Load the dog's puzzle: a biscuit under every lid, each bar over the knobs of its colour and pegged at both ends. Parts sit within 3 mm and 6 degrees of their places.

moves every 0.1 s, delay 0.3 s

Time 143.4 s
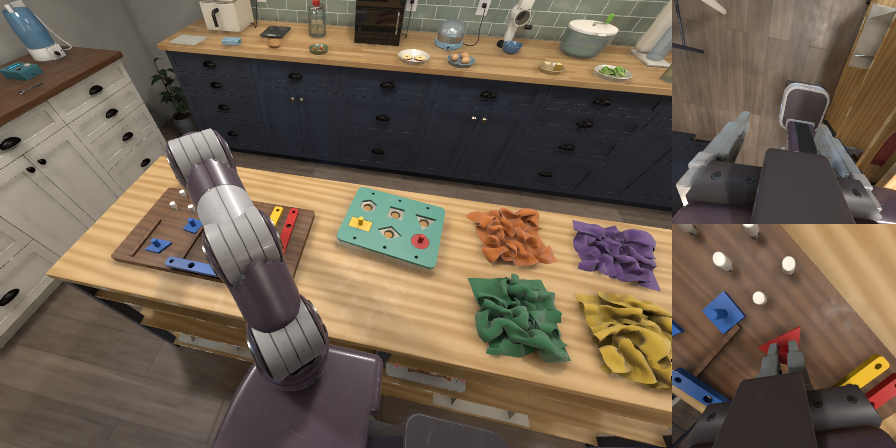C552 R411668392486598516575500567015e450569335 L397646190500600500520500598094e444538189 E422551

R556490499499514499500
R558493500499514499500
R558496500500514499500
R558498499500514499500
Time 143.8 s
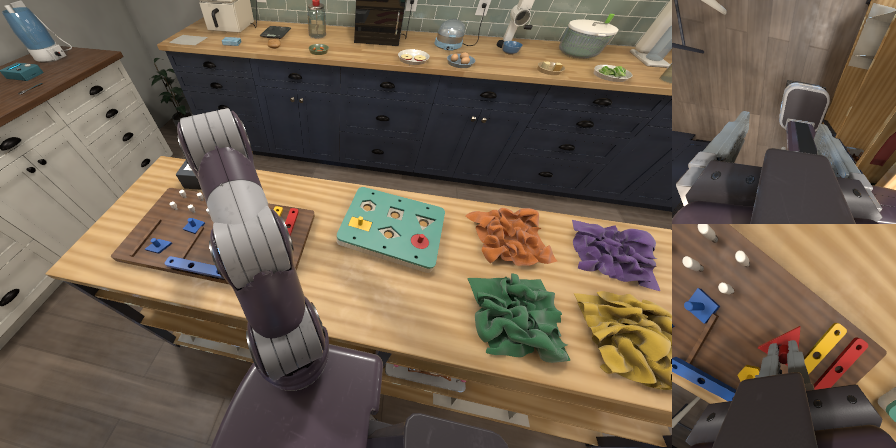C552 R431660392488598518585501553015e461560332 L397646191500600500520500598094e443538189 E422551

R557499499500514499500
R557499499500514499500
R557499500500514499500
R558500500500514499500
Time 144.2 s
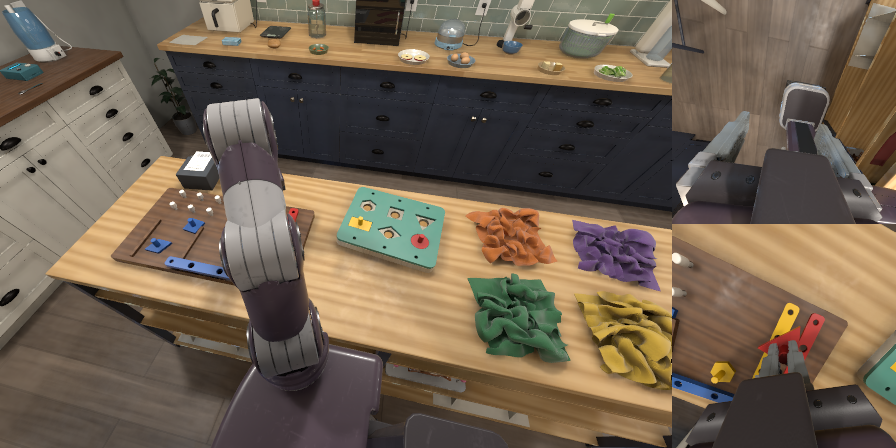C552 R455659393492598520594501535015e472556331 L397646191500600500520500598094e443538189 E422551

R558500499500514499500
R558499499500514499500
R557499499500514499500
R558499499500514500500
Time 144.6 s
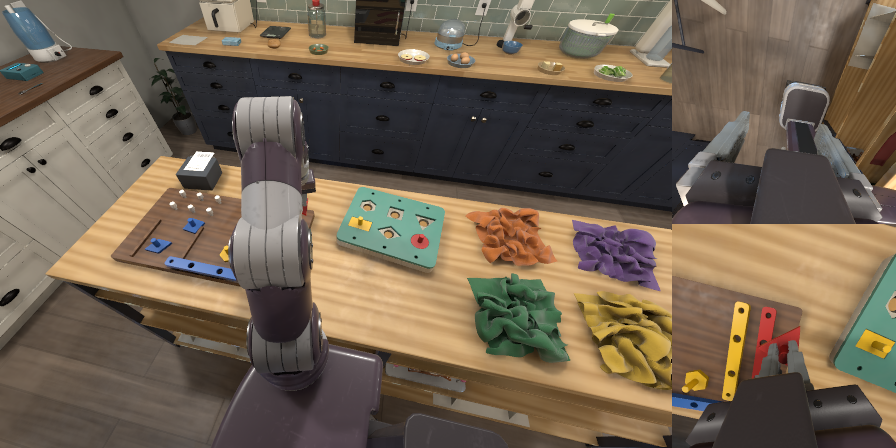C552 R478659393496598521599500516015e482556330 L397646191500600500520500598094e443538189 E422551

R558499500500514499500
R557499500500514499500
R557500499500514499500
R558500499501514499500
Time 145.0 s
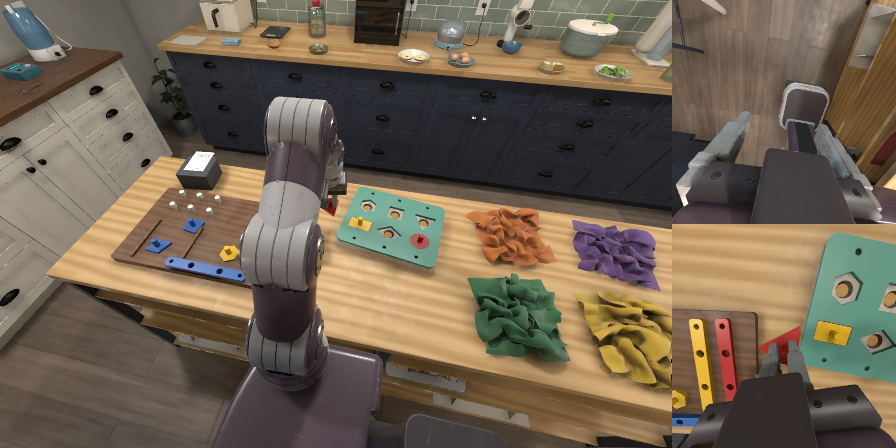C552 R501658393500598521600501497015e493557330 L397646191500600500520500598094e443538189 E422551

R557499499500514499500
R557499499500514499500
R557500499500514499500
R558502499501514499500
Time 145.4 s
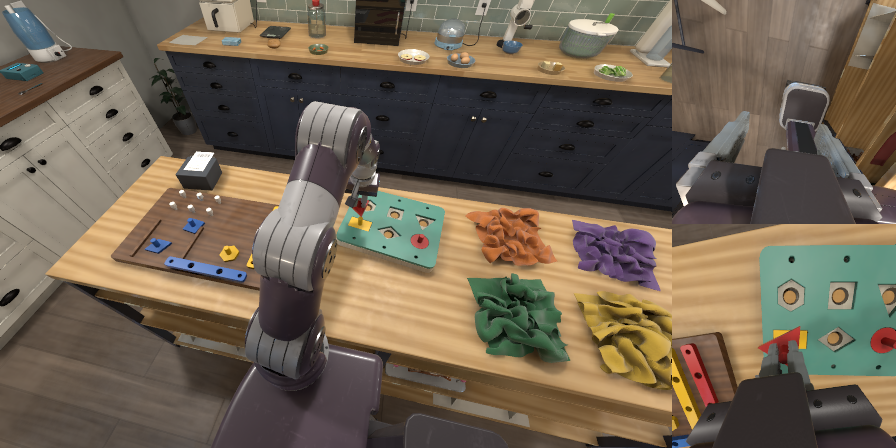C552 R524659394504598521597500477015e503560331 L397646191500600500520500598094e443538189 E422551

R557504498501514499500
R556506499500514499500
R555511499500514499500
R551516499500513499500
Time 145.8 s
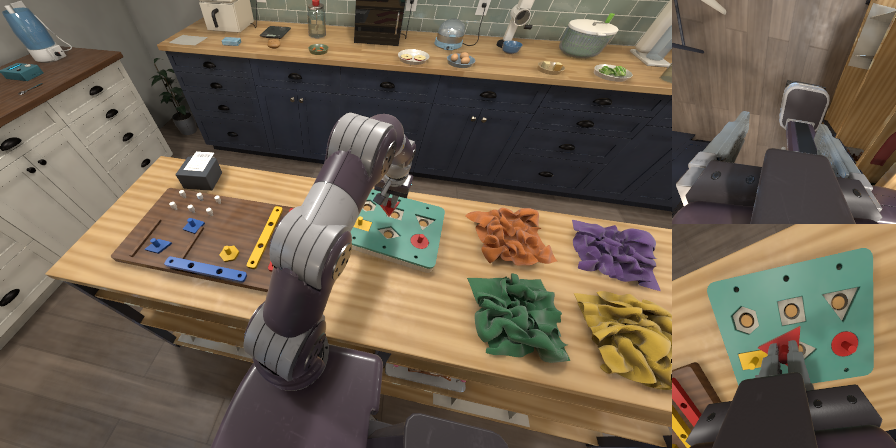C552 R548659394508598519591501459015e515567333 L397646190500600500520500598094e443538189 E422551

R541522499501510499500
R529524499501507499500
R516520499
R506514499500502499500
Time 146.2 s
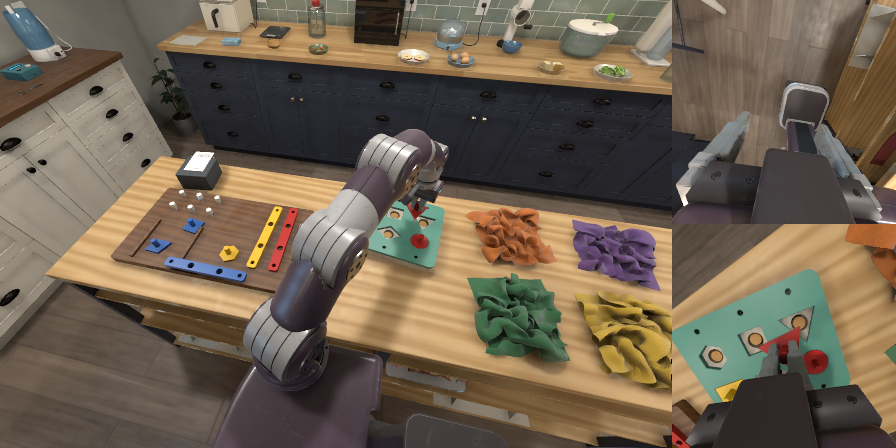C552 R569664394511598517582500443015e526579335 L396646190500600500520500598094e443538189 E422551

R501506499
hold
R499499500
hold
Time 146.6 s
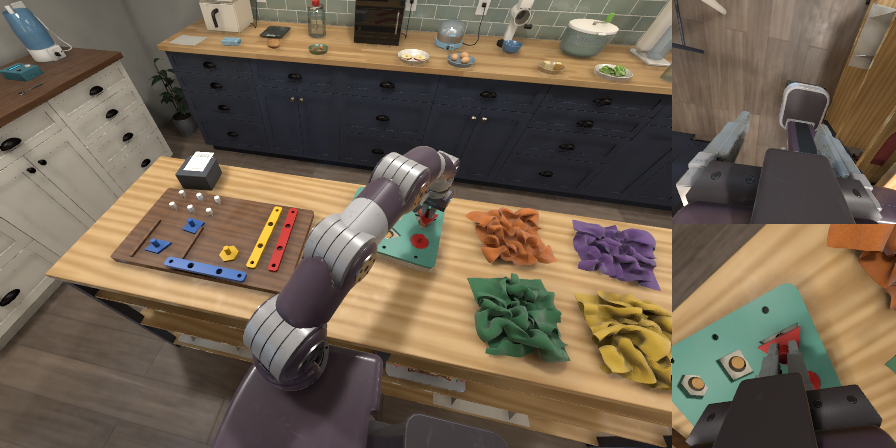C552 R575672394513598516579500439015e528585336 L396646190500600500520500598094e443538189 E422551

hold
hold
hold
R498499499
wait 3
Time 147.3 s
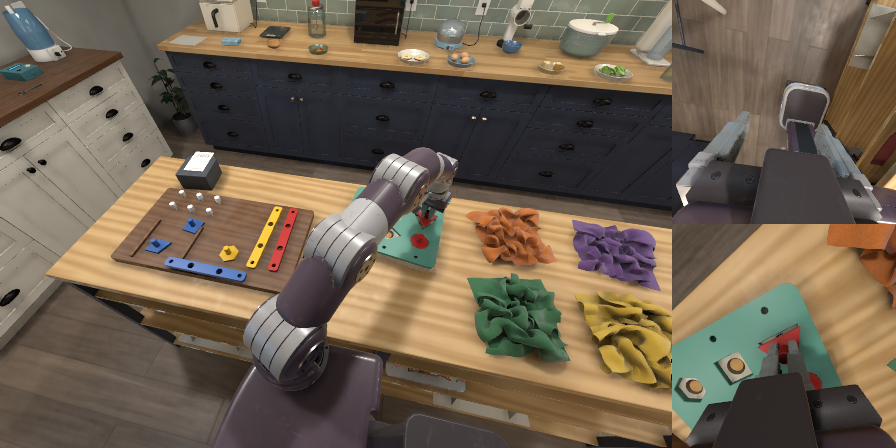C552 R575673394513598516579500438015e528586336 L396646190500600500520500598094e443538189 E422551

R499498499
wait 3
R499500500
R498501501
R498502501
R499503500
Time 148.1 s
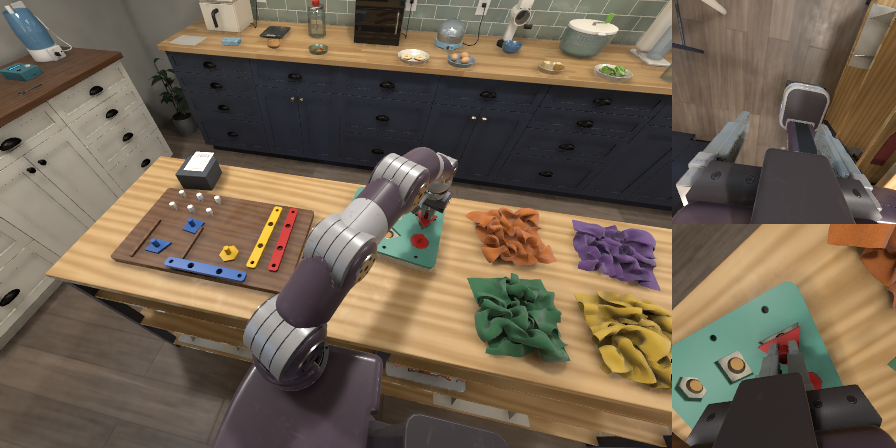C552 R575673394513598516579500438015e528586336 L396646190500600500520500598094e443538189 E422551

R499504499
R499504499
R499504499
R499504499
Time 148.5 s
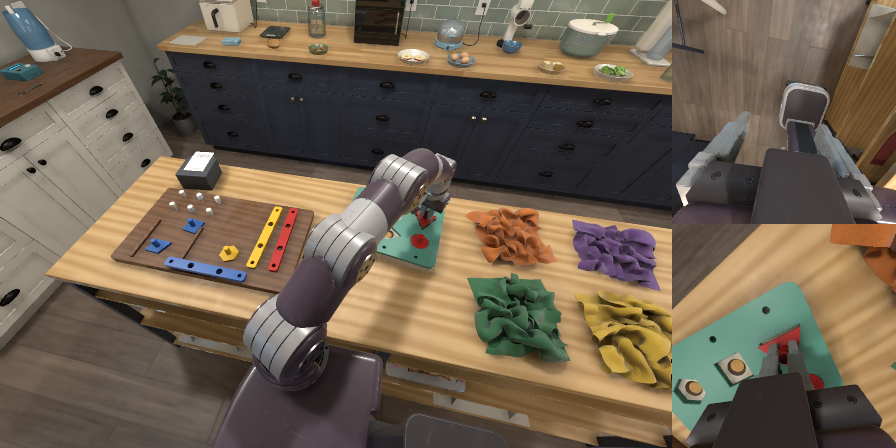C552 R575674394513598516579500438015e528587337 L396646190500600500520500598094e443538189 E422551

R499503499
R499503499
R499504499
R499504499
